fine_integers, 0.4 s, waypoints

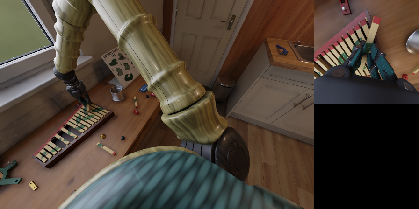R 798 -88 833, 0 -1 -100, -38 -93 1, 16. Base. Head -46 49. Camera 105 -56 1393, 46 -47 -76, -72 -70 0
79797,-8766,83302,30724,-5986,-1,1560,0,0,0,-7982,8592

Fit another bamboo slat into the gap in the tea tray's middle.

73175,1835,83303,31358,1207,-147,966,-5,0,-3,-7975,8592
